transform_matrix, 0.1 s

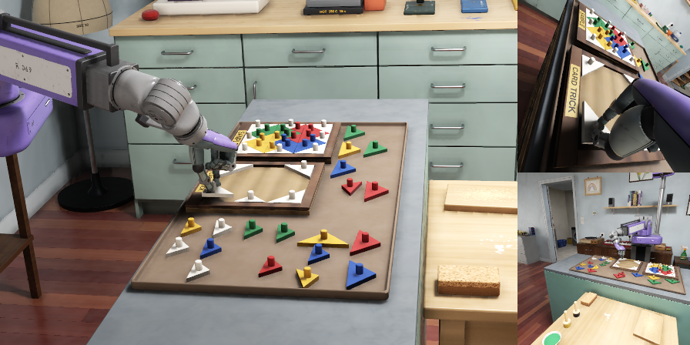R 529 -209 53, 0 0 -100, 64 77 0, 0, tips 15 39 122, 16 61 122, 7 33 73, -8 29 67, -17 31 58. Base. Camera 631 -1771 688, -1 93 -37, 100 -2 -6
matrix: -0.769 0.639 0.004 0.529 0.639 0.769 0.003 -0.209 -0.002 0.005 -1.000 0.053; gripper: 0.000; thumb: 0.015 0.039 0.122; index: 0.016 0.061 0.122; middle: 0.007 0.033 0.073; ring: -0.008 0.029 0.067; little: -0.017 0.031 0.058
base: 0.000 0.000 0.000

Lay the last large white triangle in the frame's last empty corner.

matrix: -0.769 0.639 0.003 0.530 0.639 0.769 0.002 -0.209 -0.001 0.004 -1.000 0.049; thumb: 0.016 0.046 0.119; index: 0.016 0.055 0.121; middle: 0.006 0.033 0.073; ring: -0.008 0.029 0.065; little: -0.017 0.031 0.059
